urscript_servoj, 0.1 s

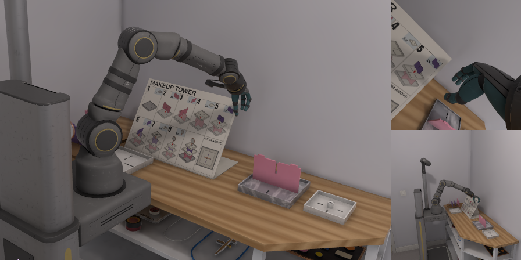R joints 23 17 -3 95 45 30 -57, 568 -161 255, 19 3 -98, 98 -1 19, 32, tips 13 17 105, 18 62 105, 3 62 105. Torso joints 568. Base. Camera -763 -842 736, 79 51 -36, 56 -83 6
servoj([0.4031, 0.3034, -0.0558, 1.6667, 0.7776, 0.5256, -0.9868])
rq_move(153)
set_thumb([0.013, 0.017, 0.105])
set_index([0.018, 0.062, 0.105])
set_middle([0.003, 0.062, 0.105])
set_torso([0.568])
set_base([0.000, 0.000, 0.0000])

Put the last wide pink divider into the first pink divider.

servoj([0.2315, 0.1945, -0.0783, 1.7576, 0.5946, 0.4592, -0.7152])
set_thumb([0.013, 0.017, 0.104])
